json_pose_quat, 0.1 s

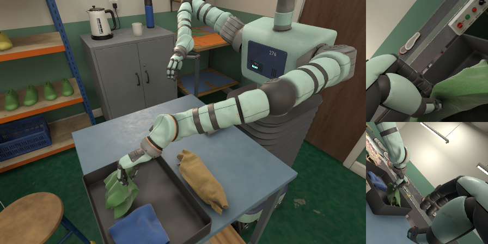R 438 -192 204, 47 36 -81, 63 50 59, 30, tips 13 18 104, 17 61 105, 3 61 105. L 769 106 81, 28 0 -96, -96 0 -28, 0, tips 12 -28 105, 18 -40 105, 3 -42 107. Base. Camera 821 516 576, -41 -68 -60, -85 52 -1
{"right": {"position": [0.438, -0.192, 0.204], "rotation": [0.138, 0.414, 0.856, 0.278], "gripper": 0.030, "thumb": [0.013, 0.018, 0.104], "index": [0.017, 0.061, 0.105], "middle": [0.003, 0.061, 0.105]}, "left": {"position": [0.769, 0.106, 0.081], "rotation": [0.099, -0.699, 0.700, -0.102], "gripper": 0.000, "thumb": [0.012, -0.028, 0.105], "index": [0.018, -0.040, 0.105], "middle": [0.003, -0.042, 0.107]}, "base": [0.000, 0.000, 0.000]}

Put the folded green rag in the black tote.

{"right": {"index": [0.017, 0.060, 0.105]}, "left": {"position": [0.777, 0.106, 0.096], "rotation": [0.120, -0.696, 0.697, -0.123], "thumb": [0.016, -0.053, 0.096], "index": [0.015, -0.025, 0.098], "middle": [0.004, -0.032, 0.101]}}
